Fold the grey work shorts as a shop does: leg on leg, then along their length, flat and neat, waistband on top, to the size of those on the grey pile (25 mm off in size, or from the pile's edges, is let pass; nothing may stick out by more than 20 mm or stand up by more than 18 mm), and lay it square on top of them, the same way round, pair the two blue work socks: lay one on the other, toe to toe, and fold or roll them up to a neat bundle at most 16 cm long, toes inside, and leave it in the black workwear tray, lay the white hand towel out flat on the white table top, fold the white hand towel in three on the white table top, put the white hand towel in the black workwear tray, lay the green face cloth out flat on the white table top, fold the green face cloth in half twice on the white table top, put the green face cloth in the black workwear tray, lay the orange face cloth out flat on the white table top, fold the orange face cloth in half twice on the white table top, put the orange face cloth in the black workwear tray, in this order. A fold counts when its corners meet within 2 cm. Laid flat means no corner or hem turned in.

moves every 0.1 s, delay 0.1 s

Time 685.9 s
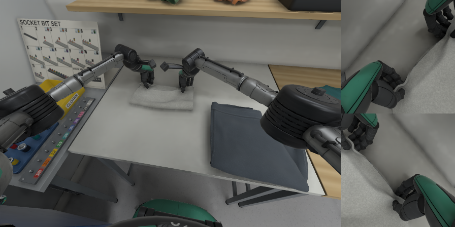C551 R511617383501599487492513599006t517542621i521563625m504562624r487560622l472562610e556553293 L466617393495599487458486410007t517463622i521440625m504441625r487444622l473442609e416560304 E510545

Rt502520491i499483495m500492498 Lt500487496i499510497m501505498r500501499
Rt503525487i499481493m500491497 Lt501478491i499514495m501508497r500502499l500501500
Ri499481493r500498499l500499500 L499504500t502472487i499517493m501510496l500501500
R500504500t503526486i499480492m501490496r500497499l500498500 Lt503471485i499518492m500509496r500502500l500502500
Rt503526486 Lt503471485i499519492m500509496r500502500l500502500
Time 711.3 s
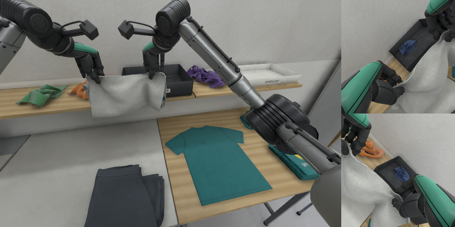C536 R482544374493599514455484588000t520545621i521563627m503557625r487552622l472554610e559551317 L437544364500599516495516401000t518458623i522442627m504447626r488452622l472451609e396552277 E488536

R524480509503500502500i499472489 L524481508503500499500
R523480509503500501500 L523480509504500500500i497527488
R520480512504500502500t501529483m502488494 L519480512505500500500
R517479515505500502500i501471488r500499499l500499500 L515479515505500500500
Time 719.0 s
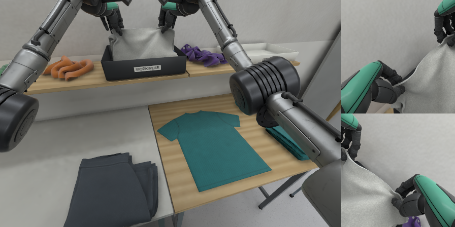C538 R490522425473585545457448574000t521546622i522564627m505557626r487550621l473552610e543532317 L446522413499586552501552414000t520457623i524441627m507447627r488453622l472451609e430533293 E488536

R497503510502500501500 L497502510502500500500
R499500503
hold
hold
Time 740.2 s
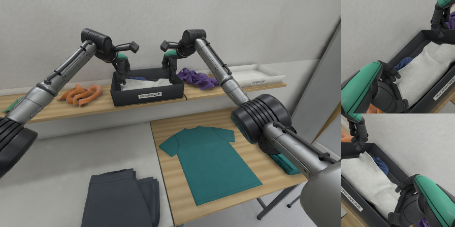C536 R496557415489597519451478584053t515513625i521581625m504581626r487582622l473584610e549551318 L447557403500598522502522402055t514488624i521418625m504418625r488417622l472415610e421544292 E488536

R501500498496502498500t500498500i500501500m500501500r500501500l500501500 L502501496495497500500t501502500i500498500m500499500r500499500l500499500
R501500498496502498500t500493500i500507500m500507500r500507500l501504500 L502501496495498500500t501507500i500493500m500493500r500494500l501497500
R501501498496502497500t500498500i500502500m500502500r500502500l500501500 L502501497496498500500t500502500i500499500m500499500r500499500l500499500
R501501497496502497500t500493500i500507500m500507500r500507500l500504499 L501500497496498500500t500507500i500494500m500493500r500493500l500494498
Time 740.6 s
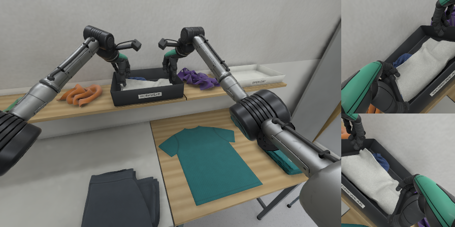C536 R496558414492599514454484587063t514508625i521586625m504586626r487586622l473588609e548548318 L447558401500599515505515401066t515494624i521413625m504413625r488413622l473411609e423543293 E488536

R501500497496502498500t501497500i500502500m500502500r500502500 L501500497495498500500t500502500i500499500m500498500r500498500l500497499
R501501498496502498500t501492500i500507500m500507500r500507500l500507497 L501501496495498500500t500507500i500493500m500493500r500493500l500493498
R501501498496502498500t500497500i500503500m500503500r500503500l500504499 L501501497495498500500t500502500i500498500m500498500r500498500l500498499
R500503498497502498500t500493500i500508500m500508500r500508500l500507497 L501503498496498500500t500507500i500493500m500493500r500493500l500495498
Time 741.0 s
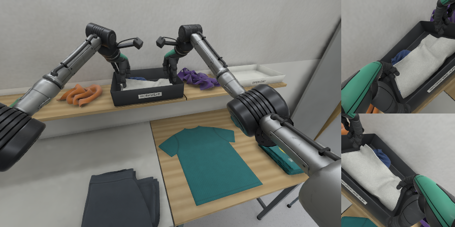C536 R497559413496600508456491589075t515502625i521591626m504591626r487592622l473593608e546545319 L448559400500600508508508401076t515499624i521408625m504407625r487407622l472406607e426540294 E488536

R500505499497501498500t500497500i500503500m500503500r500503500l500503499 L501505498497499500500t500502500i500498500m500498500r500498500l500497499
R501506499497500498500t500492500i500508500m500508500r500508500l500506497 L500506498497500500500t500507500i500493500m500493500r500493500l499493497
R500505499497500499500t500496500i500503500m500504500r500503500l500503499 L500506499497500500500t500502500i500498500m500498500r500498500l499497499
R500506499498500499500t500493498i499506499m500508499r500508500l500506497 L500506499497500500500t500507500i500493500m500493500r500493500l500494497
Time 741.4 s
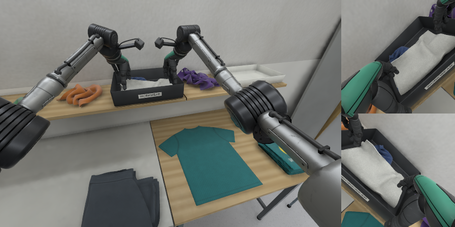C536 R497561413499600503457497590090t515494625i522599626m504598626r487599622l473598605e544543319 L448561399500600503509503400088t515505624i521401625m504402626r487401622l472402606e428539295 E488536

R500505498498500499500t500494498i500506498m500507499r500507500l499506497 L501505499497500500500t500506499i500494499m500493500r500493500l500494497
R500503498 Lt500506499i500494499
Ri500503499 L500500499
R501500500
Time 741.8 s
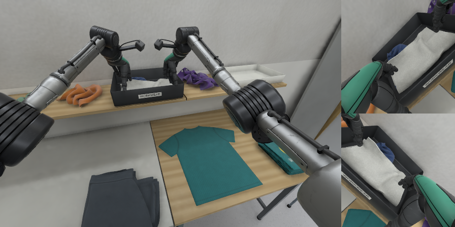C536 R497563412500600500457500590096t515488623i521606624m503606625r487607622l472604602e542542318 L448563398500600500510500400096t515512623i521394624m504395626r487394622l472397603e430538295 E488536

hold
hold
hold
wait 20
R499509500 L501509500
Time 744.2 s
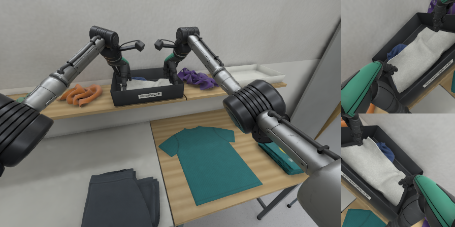C536 R497563412500600500457500590096t515488623i521606624m503606625r487607622l472604602e543542318 L448563398500600500510500400096t515512623i521394624m504394626r487394622l472396603e430538295 E488536

R499519500 L501519500
R499524500 L500524500
R499523500 L500523501
R499522499 L500522500
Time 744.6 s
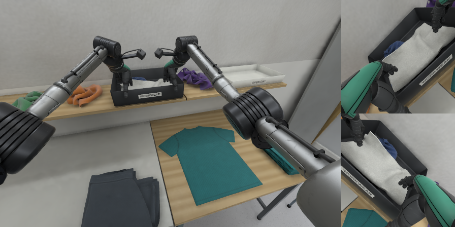C536 R497571412500600500457500590096t515488623i521606624m503606625r487607622l472604602e543547318 L448571398500600500510500400096t515512623i521394624m504394626r487394622l472396603e429542295 E488536

R499520499 L501520499
R500513499 L501512499
L500504500
hold
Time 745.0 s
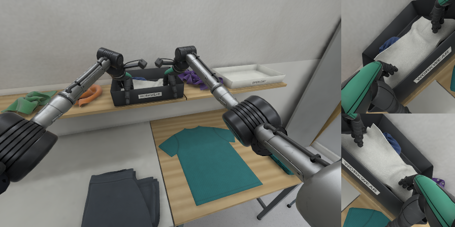C536 R497578412500600500457500590096t515488623i521606624m503606625r487607622l472604602e544551317 L449578399500600500510500400096t515512623i521394624m504394626r487394622l472396603e429547294 E488536

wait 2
R500500500 L500500500
R500501500 L500501500
R500502499 L500502499
R500502499 L500502499
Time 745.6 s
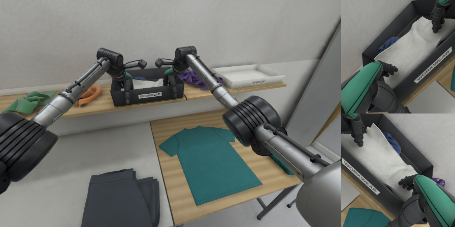C536 R497578412500600500457500590096t515488623i521606624m503606625r487607622l472604602e544552317 L448578399500600500510500400096t515512623i521394624m504394626r487394622l472396603e429547294 E488536

R500501500 L500502500
R500501500 L500502500
R500502500
R500502500 L500502499
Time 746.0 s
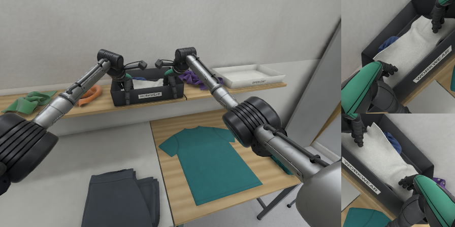C536 R497579412500600500457500590096t515488623i521606624m503606625r487607622l472604602e544552317 L449579399500600500510500400096t515512623i521394624m504394626r487394622l472396603e429548294 E488536

R500501499
R500501499 L500502500
R500502500 L500502500
R500502500 L500502500
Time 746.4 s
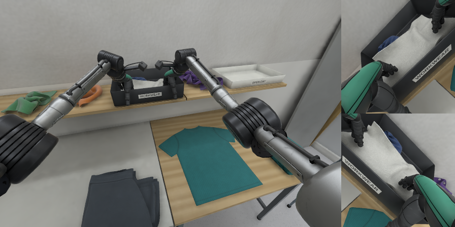C536 R497580412500600500457500590096t515488623i521606624m503606625r487607622l472604602e544553317 L448580399500600500510500400096t515512623i521394624m504394626r487394622l472396603e428548294 E488536

hold
hold
hold
R501500499 L501500499
R501501497 L501501497
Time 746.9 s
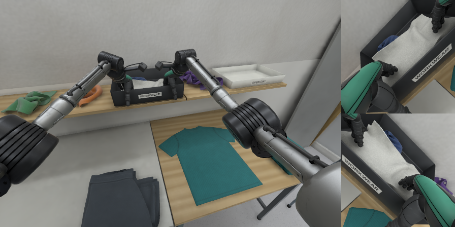C536 R497581412500600500457500590096t515488623i521606624m503606625r487607622l472604602e544553317 L448581399500600500510500400096t515512623i521394624m504394626r487394622l472396603e429548294 E488536

R502502496 L500502495
R502502495 L500502494
R502501494 L501501494
R502501494 L501501494
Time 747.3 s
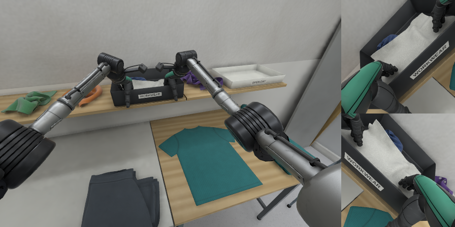C536 R497581410500600501457499590096t515488623i521606624m503606625r487607622l472604602e546555317 L449582397500600500510500400096t515512623i521394624m504394626r487394622l472396603e426550293 E488536

R502502495 L501502494
R502502495 L501502494
R502502494 L501502494
R502502494 L500502494m501500500
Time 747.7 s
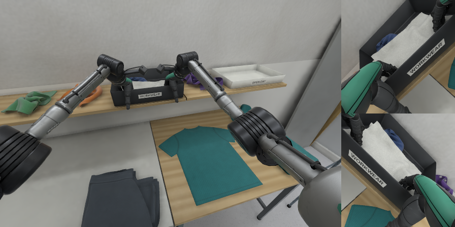C536 R498583408500600501457499590096t515488623i521606624m503607625r487607622l472604602e549558316 L449582394500600500510500400096t515512623i521394624m504394625r487394622l472396603e424553292 E488536

R502502495 L500502494
R502502495 L501502494
R502502495 L501502495m500501500
Rm501499501 L500501497
